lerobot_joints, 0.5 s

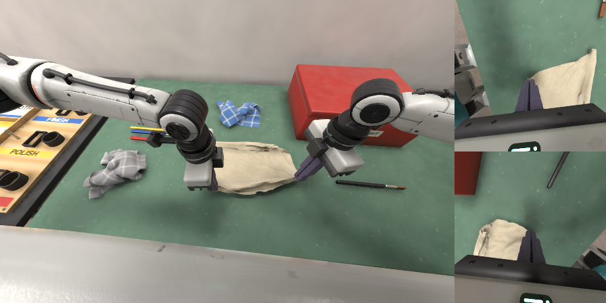R joints 83 54 -88 120 88 -84 -40, 379 -187 843, -2 10 -99, -96 -29 0, 2. L joints 93 32 -100 126 87 -76 9, 323 66 842, 0 -10 -100, 100 9 -1, 2. Torso joints 309. Base. Head 6 54. Camera 142 7 1267, 58 6 -81, 10 -99 0
{"right_j1.pos": 83.0, "right_j2.pos": 53.9, "right_j3.pos": -88.5, "right_j4.pos": 120.4, "right_j5.pos": 87.9, "right_j6.pos": -84.0, "right_j7.pos": -40.4, "right_grip.pos": 2, "left_j1.pos": 93.0, "left_j2.pos": 31.9, "left_j3.pos": -100.0, "left_j4.pos": 125.9, "left_j5.pos": 86.6, "left_j6.pos": -76.2, "left_j7.pos": 9.1, "left_grip.pos": 2, "t1.pos": 308.6, "forward.pos": 0.0, "left.pos": 0.0, "turn_left.pos": 0.0, "pan.pos": 5.8, "tilt.pos": 54.4}

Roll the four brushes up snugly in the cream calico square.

{"right_j1.pos": 86.4, "right_j2.pos": 57.0, "right_j3.pos": -81.4, "right_j4.pos": 119.1, "right_j5.pos": 99.0, "right_j6.pos": -85.3, "right_j7.pos": -39.6, "right_grip.pos": 0, "left_j1.pos": 96.2, "left_j2.pos": 42.2, "left_j3.pos": -92.2, "left_j4.pos": 126.5, "left_j5.pos": 95.8, "left_j6.pos": -75.8, "left_j7.pos": -1.5, "left_grip.pos": 0, "t1.pos": 308.7, "forward.pos": 0.0, "left.pos": -0.1, "turn_left.pos": 0.0, "pan.pos": 5.8, "tilt.pos": 54.4}
